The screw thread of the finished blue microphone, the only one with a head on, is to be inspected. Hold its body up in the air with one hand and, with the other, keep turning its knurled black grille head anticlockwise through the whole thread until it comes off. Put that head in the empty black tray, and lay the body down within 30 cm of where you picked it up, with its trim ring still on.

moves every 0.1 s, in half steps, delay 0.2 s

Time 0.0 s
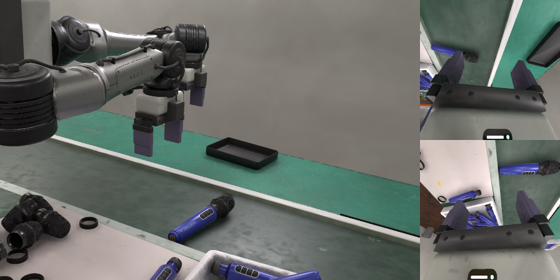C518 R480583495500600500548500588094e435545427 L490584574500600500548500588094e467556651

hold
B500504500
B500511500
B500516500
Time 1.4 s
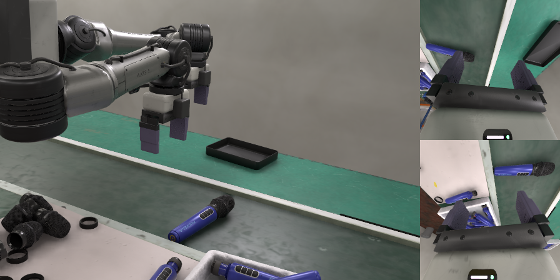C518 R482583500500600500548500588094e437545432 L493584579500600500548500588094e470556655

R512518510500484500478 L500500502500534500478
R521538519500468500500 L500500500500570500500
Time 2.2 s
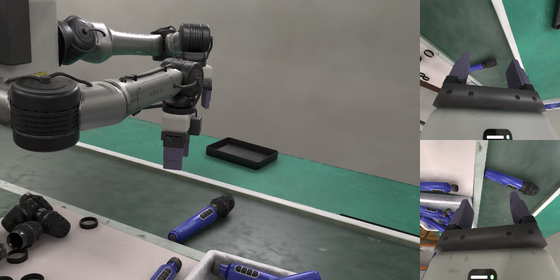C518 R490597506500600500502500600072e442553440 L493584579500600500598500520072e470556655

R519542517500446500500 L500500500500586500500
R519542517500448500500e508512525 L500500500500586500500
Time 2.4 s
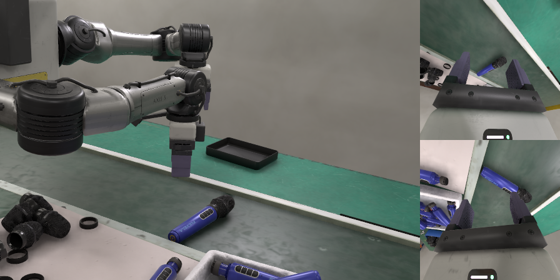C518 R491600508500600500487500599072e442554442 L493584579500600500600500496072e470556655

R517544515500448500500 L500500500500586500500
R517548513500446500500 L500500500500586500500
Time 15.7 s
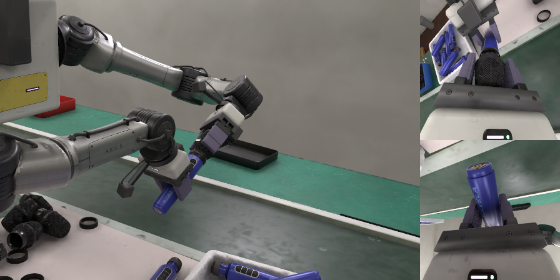C518 R490609498529587540419500559036e424569418 L502591515451555432444540572053e492578620

L500500502556438576500
L500500502556440576500
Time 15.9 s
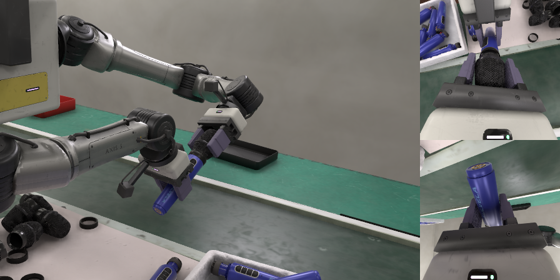C518 R490609498529587540419500559036e424569418 L502591515451555432422508562053e492576621

L500500500551444570500
L500500500532464545500
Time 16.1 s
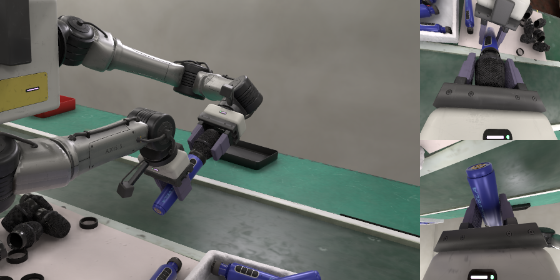C518 R490609498529587540419500559036e424568418 L502591515451555432413474542053e493574621

L500498500513486516500
hold
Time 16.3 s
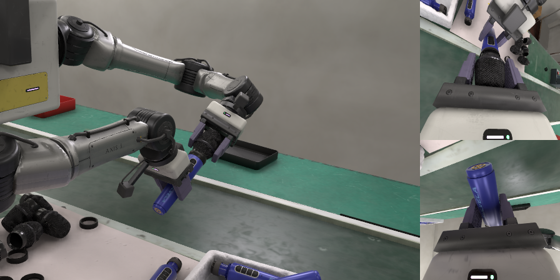C518 R490609498529587540419500558036e424568418 L502591515451554432415454524053e493573622

L500500500
L500500500500500500510
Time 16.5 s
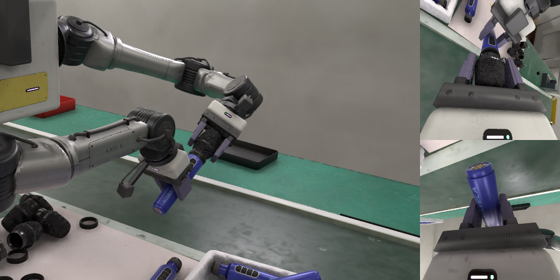C518 R490608498529587541419500558036e424568418 L502591515452555432415452522053e493573622

hold
hold
hold
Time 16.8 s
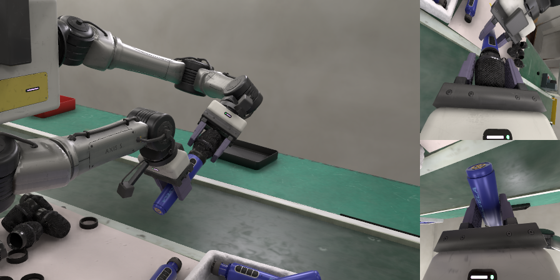C518 R490608498529587540419500558036e423569418 L502591515452555432415452522056e493573622

L502500500497504494500
L500500500476526470500e500502498
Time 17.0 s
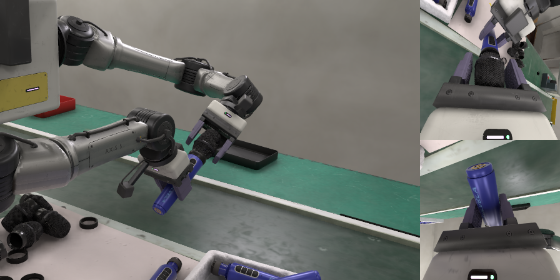C518 R490609498529587540419500558036e423569418 L502591515452555432415452522063e493573622

L500500500455550441500
L500500500447560426500
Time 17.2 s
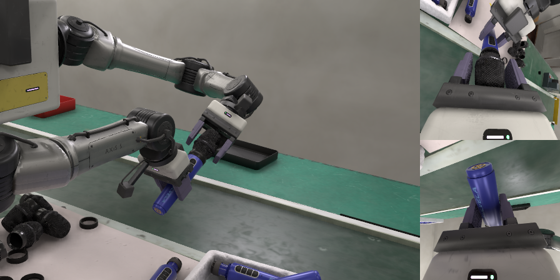C518 R490609498529587540419500558036e423569418 L502591515452555432414456526063e493573622

L500502500444562422500
L500500500444564422500
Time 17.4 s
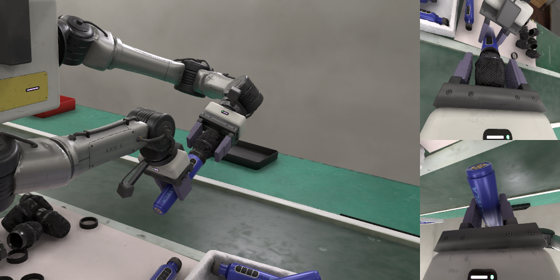C518 R490609498529587540419500558036e423568418 L502591515451555432416493554063e492575621

L500500500442564423500
L500500498442562423500
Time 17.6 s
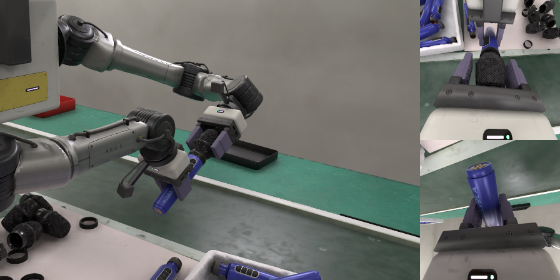C518 R490609498529587540419500558036e423568418 L502591515451555432434528570063e492577621

L500502500444562422500
L500500500444562422500e495516495
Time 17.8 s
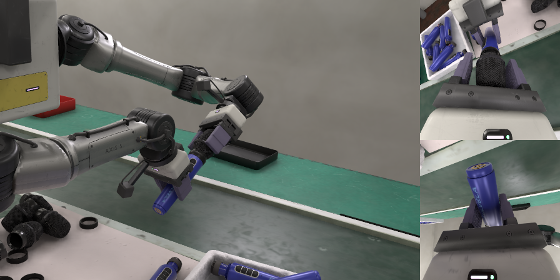C518 R490609498529587540419500558036e423568418 L502591515451555432463558573063e491580620

L500500500444564422500
L500500500444564422500
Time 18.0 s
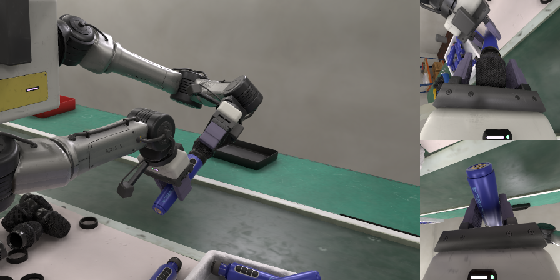C518 R490609498529587540419500558036e423568418 L502591515452555432498577564063e490582619

L500500500444564422500
L500500498442562425500
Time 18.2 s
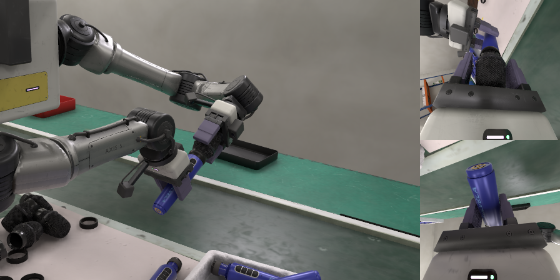C518 R490608498529587540419500558036e423568418 L502591515451555432534584543063e490584618

L500500498442562425500
L500500500444562422500
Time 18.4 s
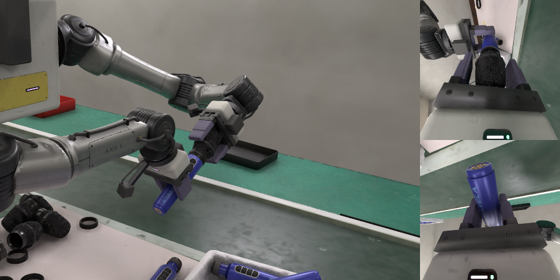C518 R490609498529587540419500558036e423568418 L502591515451555432557579523063e489585618

L500500500444562422500e495514493
L500500500444564422500
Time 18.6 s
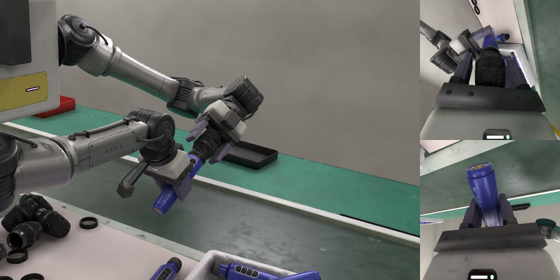C518 R490609498529587540419500558036e423568418 L502591515451554432578562493063e488588616

L500500500447558426500
L500500500466538453500
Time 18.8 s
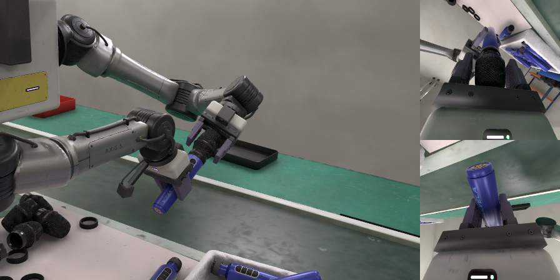C518 R490608498529587540419500558036e423568418 L502591515451555432587525458063e488590615

hold
hold
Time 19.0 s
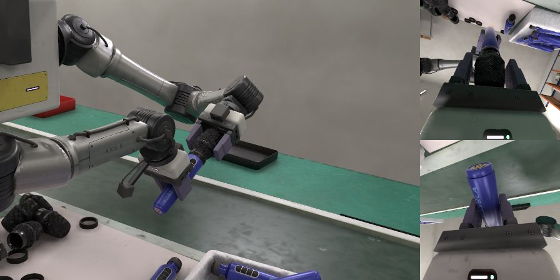C518 R490609498529587540419500558036e423568418 L502591515451555432582501442063e487592614

L502498500500500500482
hold
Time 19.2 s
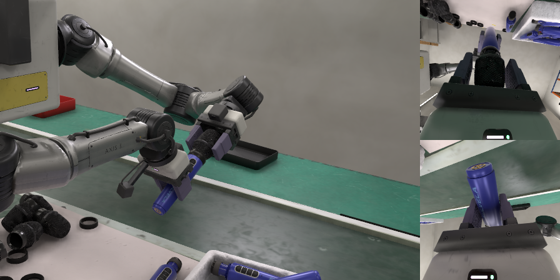C518 R490609498529587540419500558036e423568418 L502591515451555432581500441063e487592614

hold
hold
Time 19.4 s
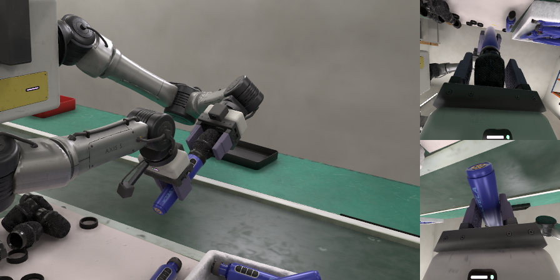C518 R490609498529587540419500558036e423568418 L502591515451555432581500441062e487592614

hold
hold
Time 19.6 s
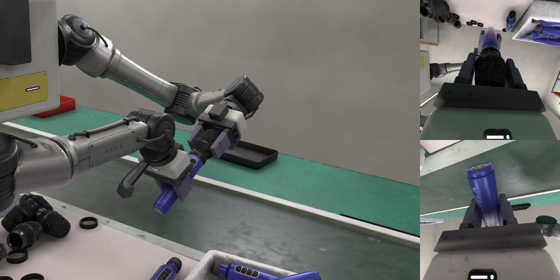C518 R490609498530587540419500559036e423568418 L502591515451555432581500441053e487592614

L500500500503494506500
L500500500524474530500
